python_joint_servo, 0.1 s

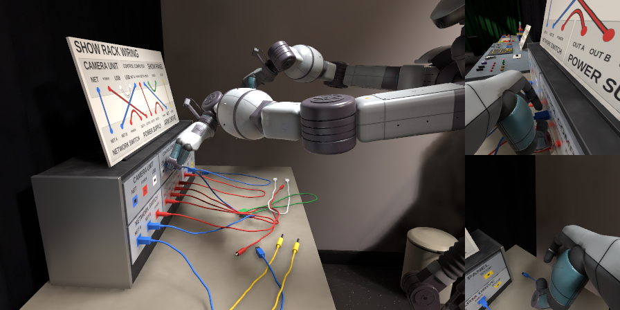R joints 121 61 -81 115 49 -97 126, 778 -349 1133, 45 17 -88, 35 -94 0, 21, tips 24 29 134, 25 87 135, 9 54 93. L joints 110 9 -85 64 33 -107 147, 964 46 979, 50 7 -86, 1 -100 -7, 11, tips 24 -36 133, 26 -80 136, 9 -55 88. Torso joints 422. Base. Camera 698 960 1275, 8 -96 -26, -100 -8 -1
right.servo_j([2.109, 1.072, -1.412, 2.005, 0.864, -1.699, 2.200])
right.gripper.move(0.021)
right.move_thumb(0.024, 0.029, 0.134)
right.move_index(0.025, 0.087, 0.135)
right.move_middle(0.009, 0.054, 0.093)
left.servo_j([1.921, 0.163, -1.476, 1.119, 0.580, -1.876, 2.558])
left.gripper.move(0.011)
left.move_thumb(0.024, -0.036, 0.133)
left.move_index(0.026, -0.080, 0.136)
left.move_middle(0.009, -0.055, 0.088)
torso.move(0.422)
base.move(0.000, 0.000, 0.000)

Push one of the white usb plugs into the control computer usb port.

right.gripper.move(0.022)
right.move_index(0.025, 0.088, 0.135)
left.servo_j([1.921, 0.175, -1.471, 1.150, 0.580, -1.894, 2.565])
left.move_thumb(0.024, -0.035, 0.133)
left.move_index(0.026, -0.080, 0.135)
left.move_middle(0.009, -0.055, 0.092)
